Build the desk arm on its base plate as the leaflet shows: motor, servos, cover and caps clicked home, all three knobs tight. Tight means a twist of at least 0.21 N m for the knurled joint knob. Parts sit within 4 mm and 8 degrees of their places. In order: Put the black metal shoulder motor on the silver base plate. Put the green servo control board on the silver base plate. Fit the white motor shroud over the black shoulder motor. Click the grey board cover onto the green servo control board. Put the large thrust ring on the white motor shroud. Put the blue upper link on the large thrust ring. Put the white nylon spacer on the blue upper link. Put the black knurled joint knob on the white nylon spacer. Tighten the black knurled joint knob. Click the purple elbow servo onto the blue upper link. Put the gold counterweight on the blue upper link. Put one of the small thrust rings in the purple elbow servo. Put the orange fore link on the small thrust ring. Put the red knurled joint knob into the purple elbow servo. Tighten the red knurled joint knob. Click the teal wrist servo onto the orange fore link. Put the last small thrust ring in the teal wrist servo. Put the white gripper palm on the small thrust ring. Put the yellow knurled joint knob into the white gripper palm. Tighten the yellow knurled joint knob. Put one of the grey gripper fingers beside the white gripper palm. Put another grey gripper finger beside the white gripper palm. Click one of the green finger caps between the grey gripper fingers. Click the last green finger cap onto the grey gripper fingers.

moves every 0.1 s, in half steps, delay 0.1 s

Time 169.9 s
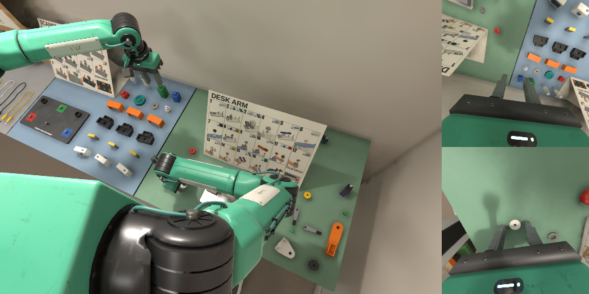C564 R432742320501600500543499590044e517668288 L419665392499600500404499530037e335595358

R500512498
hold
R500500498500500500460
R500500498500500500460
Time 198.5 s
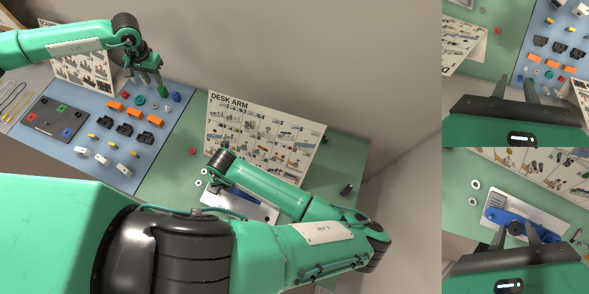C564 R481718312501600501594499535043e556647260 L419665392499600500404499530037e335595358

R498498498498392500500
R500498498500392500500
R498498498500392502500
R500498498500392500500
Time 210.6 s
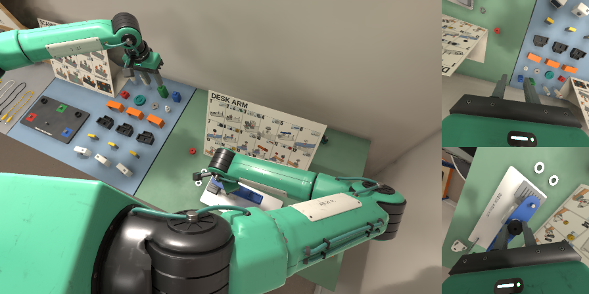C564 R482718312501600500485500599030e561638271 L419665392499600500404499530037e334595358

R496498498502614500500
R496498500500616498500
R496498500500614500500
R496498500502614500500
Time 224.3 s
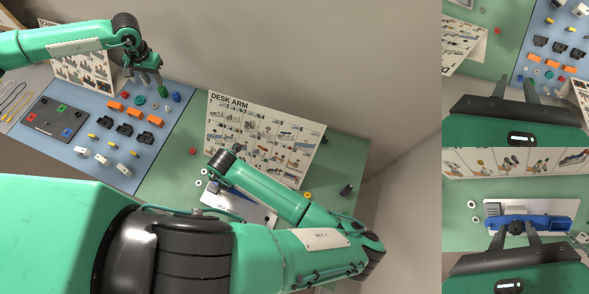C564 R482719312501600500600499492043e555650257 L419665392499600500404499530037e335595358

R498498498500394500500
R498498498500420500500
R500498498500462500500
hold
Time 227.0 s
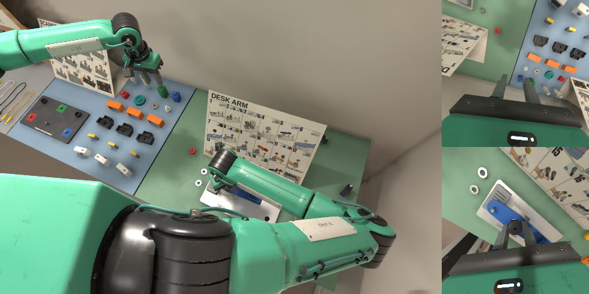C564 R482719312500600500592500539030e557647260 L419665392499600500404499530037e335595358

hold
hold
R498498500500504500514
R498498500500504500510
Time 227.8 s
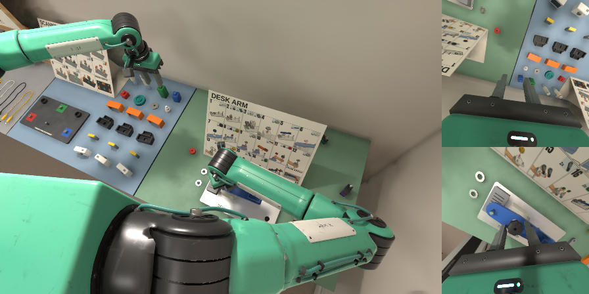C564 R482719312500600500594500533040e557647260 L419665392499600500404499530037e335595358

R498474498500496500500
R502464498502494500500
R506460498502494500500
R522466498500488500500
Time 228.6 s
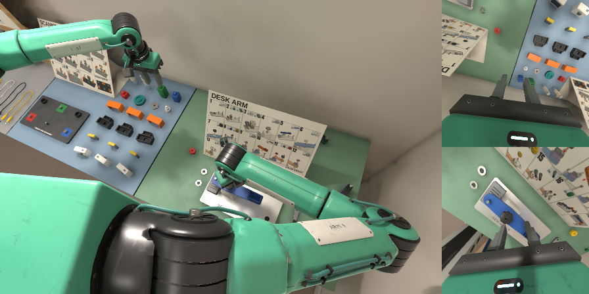C564 R493709312500600500584500554040e567632256 L419665392499600500404499530037e335595358

R604502496500444500500
R606502498500442498500
R606502496500442498500
R606504496500442500500
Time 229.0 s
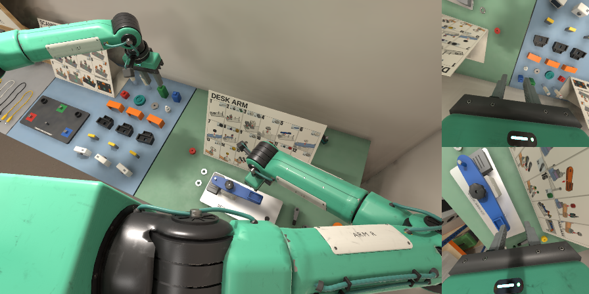C564 R515710311501600500556500583040e575615250 L419665392499600500404499530037e334595358

R608506496500442500500
R606508496502442500500
R604510496502442500500
R604514496500442500500
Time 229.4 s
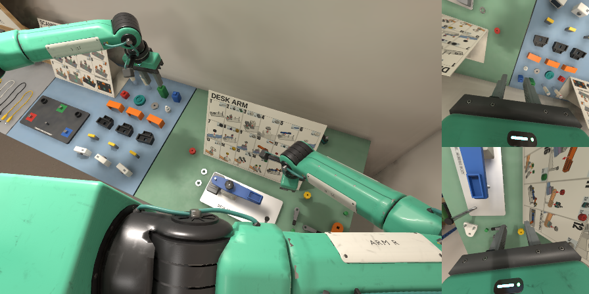C564 R538712311500600500518500598040e578602245 L419665392499600500404499530037e334595358

R604516496500442500500
R604518496500444498500
R604520496500444498500
R602522497500444500500
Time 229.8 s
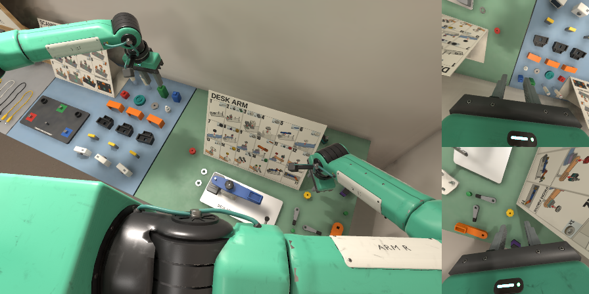C564 R560716310500600499477501597040e578599243 L419665392499600500404499530037e334595358

R602522497502444500500
R596524497502446498500
R588522498500452498500
R570518497500460498500
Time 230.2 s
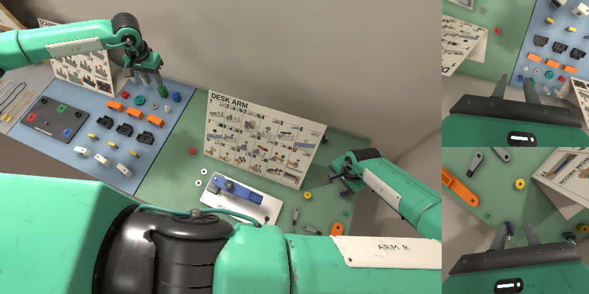C564 R581721310500600499441501581040e578601244 L419665392499600500404499530037e334595358

R548512499500472500500
R524506498500484500500
hold
hold
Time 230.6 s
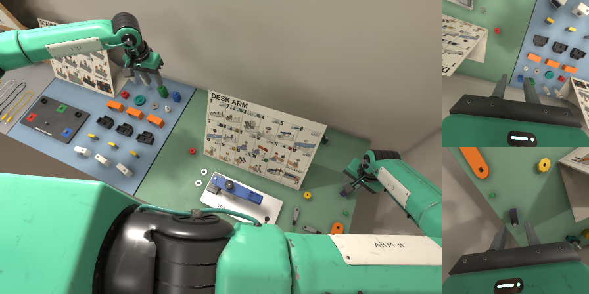C564 R590724310500600499428501569040e577603245 L419665392499600500404499530037e334595358

hold
hold
hold
R498516496
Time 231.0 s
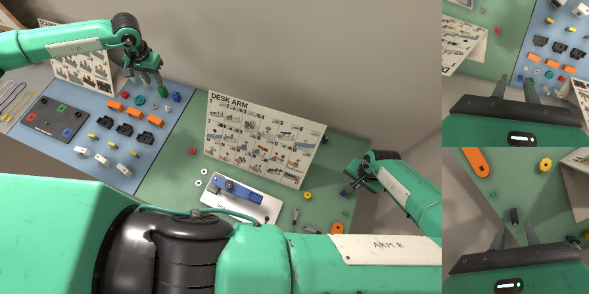C564 R590724310500600499428501569040e577603245 L419665392499600500404499530037e334595358

R498536494500502498500
R498544494
R500540494
R498536496
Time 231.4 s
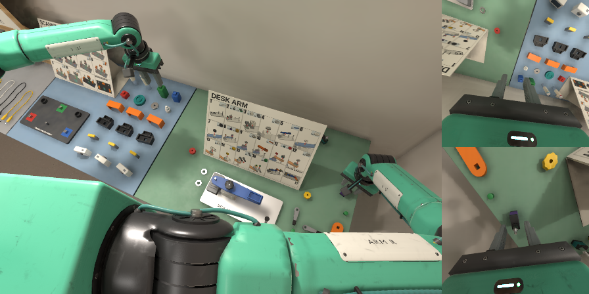C564 R590732309500600499429501570040e576609247 L419665392499600500404499530037e334595358

R498532498e493526519
R498526498
R498520498
R498512496
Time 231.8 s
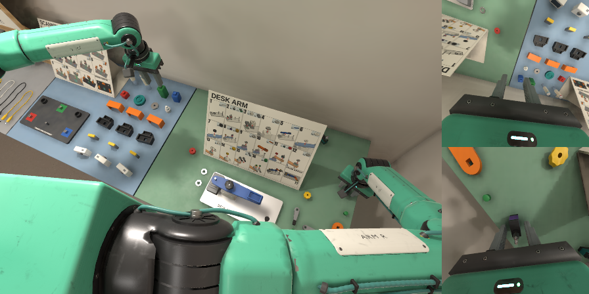C564 R590739309501600499429501570040e575614249 L419665392499600500404499530037e334595358

R498502498502502500500
hold
R498496498500500500460
hold
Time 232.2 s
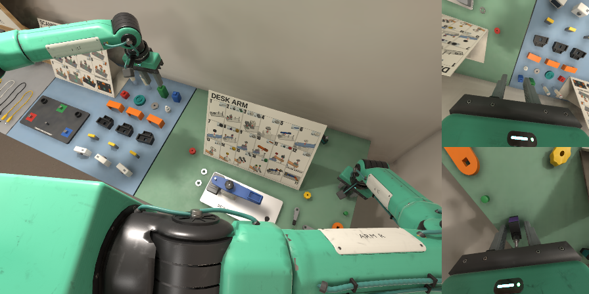C564 R590740309500600499429501570038e575614249 L419665392499600500404499530037e334595358

hold
hold
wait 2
R494486498500502500500
R488474497500504500500
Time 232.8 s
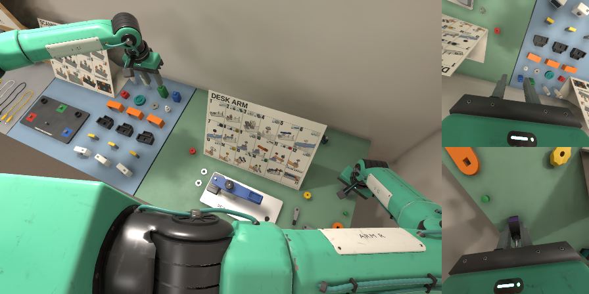C564 R590739309500600499429501571019e575614249 L419665392499600500404499530037e334595358

R472462496502512500500
R449458494502520500500
R427454491500528500500
R407454489498536500500
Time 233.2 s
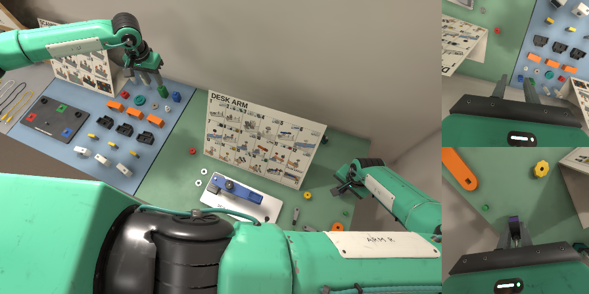C564 R581731308501600500439501579019e577606246 L419665392499600500404499530037e334595358

R397458489500542500500
R395460490500544500500
R393462490500544502500
R393462488500544502500
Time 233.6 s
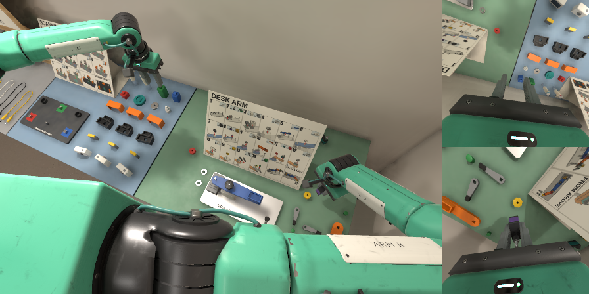C564 R559723306501600500466501594019e578601243 L419665392499600500404499530037e334595358

R391466488500544500500
R391466488500546500500
R391466488500546500500
R391466488500544502500
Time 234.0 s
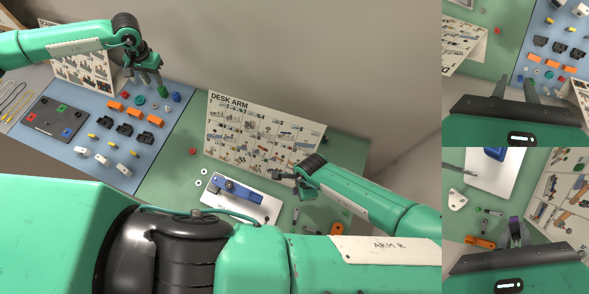C564 R537716304502600500498500600019e578603244 L419665392499600500404499530037e334595358

R391468488500544502500
R393476488500544500500
R399488489500542500500
R407498491500538500500
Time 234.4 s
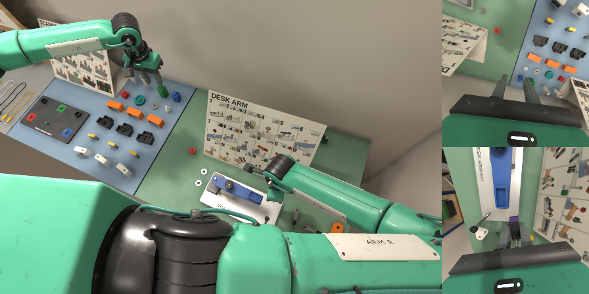C564 R515711302501600500529499596019e575612247 L419665392499600500404499530037e334595358

R427504491500530500500
R449508494500520500500
R472506496500510500500
R490502497500504500500
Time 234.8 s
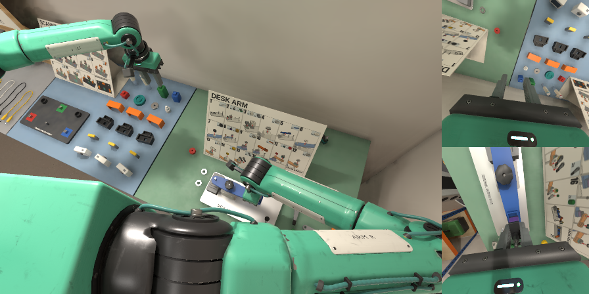C564 R504713301501600500544499590019e572622249 L419665392499600500404499530037e334595358

hold
hold
hold
R498498496
R498500496
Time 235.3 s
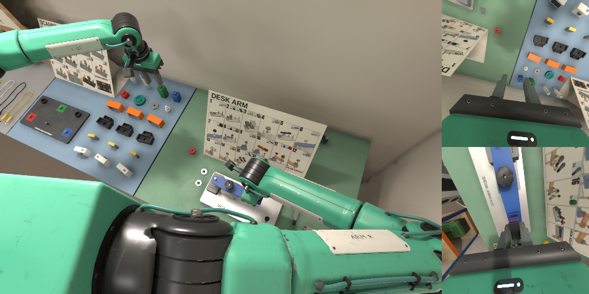C564 R504713301501600500544499590019e572622249 L419665392499600500404499530037e334595358

R498504496
R498506498
R498506498
R498506498
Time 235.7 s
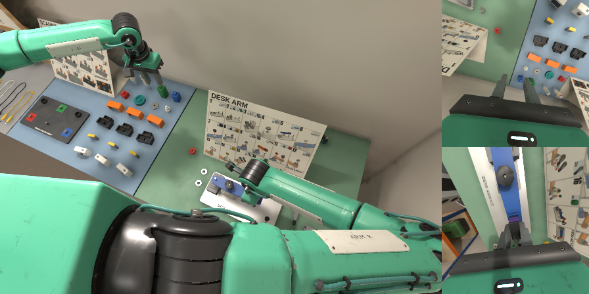C564 R504714301501600500544499590019e572623249 L419665392499600500404499530037e334595358

R498508498
R498508498
R500508498
R500508498
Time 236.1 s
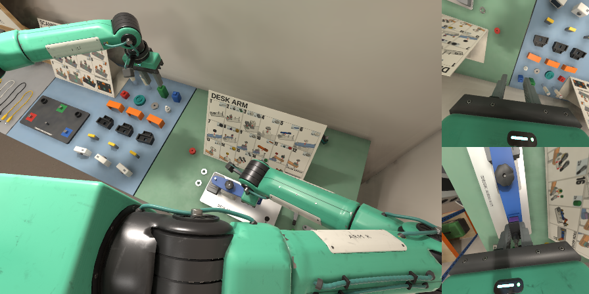C564 R504716301501600500544499590019e571624249 L419665392499600500404499530037e334595358

R498506498
R498506498
R498508498
R498510500
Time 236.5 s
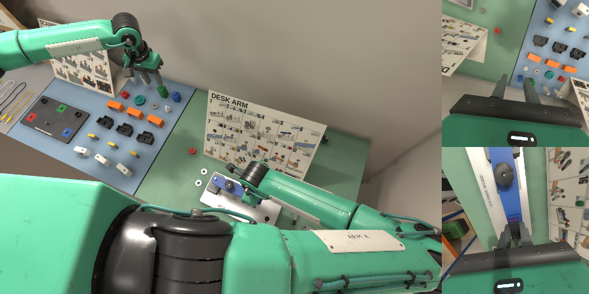C564 R504718301501600500544499590019e571624249 L419665392499600500404499530037e334595358

hold
R498498498
hold
hold
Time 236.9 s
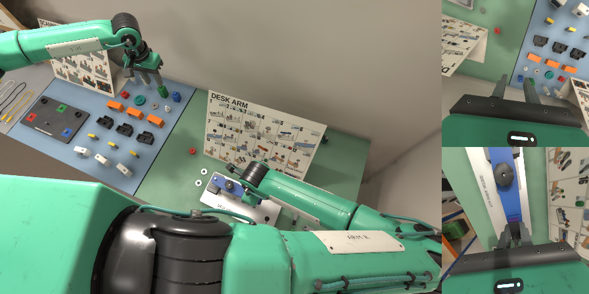C564 R504718301501600500544500590019e571624249 L419666392499600500404499530037e335595358

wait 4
R498496498
R498494498
hold
hold
